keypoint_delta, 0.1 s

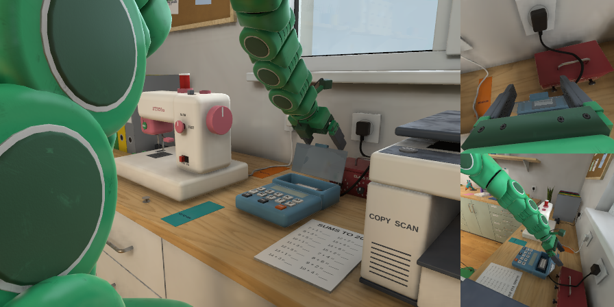R 247 194 891, 52 70 48, 67 0 -74, 89. Camera 335, 0 24 97, 100 2 0

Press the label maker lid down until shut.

R502506501501499501501499501
